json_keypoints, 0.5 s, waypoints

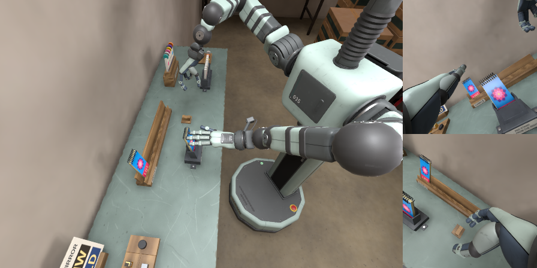R 421 -323 218, -10 45 -89, 81 -48 -34, 50, tips 13 8 105, 20 70 105, 5 71 106, -8 33 55. L 466 -62 170, 34 -44 -83, -83 28 -49, 25, tips 47 -87 62, 22 -120 81, 3 -129 86, -15 -119 86. Base. Camera 648 300 758, -24 -55 -80, -92 40 0
{"right": {"points": [433.6, -376.9, 324.9, 392.8, -306.3, 230.1, 449.4, -340.0, 206.5], "thumb": [12.8, 7.8, 104.6], "index": [19.9, 70.3, 105.3], "middle": [5.3, 70.5, 105.6], "ring": [-8.4, 33.3, 55.2]}, "left": {"points": [424.8, -9.2, 269.9, 447.1, -55.7, 159.3, 484.0, -68.3, 181.0], "thumb": [46.5, -87.4, 62.4], "index": [22.3, -120.5, 81.3], "middle": [3.1, -128.8, 85.9], "ring": [-14.7, -118.9, 85.5]}, "base": [0.0, 0.0, 0.000]}

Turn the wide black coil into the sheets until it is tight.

{"done": true}
